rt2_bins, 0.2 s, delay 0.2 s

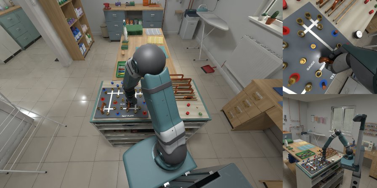R 484 86 79, 22 56 -80, -30 -74 -60, 0, tips 16 43 122, 23 55 124, 6 56 123. Base. Head -21 51. Camera 11 146 792, 58 -22 -78, -35 -94 0

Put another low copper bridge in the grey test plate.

0 126 128 128 128 128 129 252 128 126 129 128 129 129 128 129 129 128 128 128 128 128
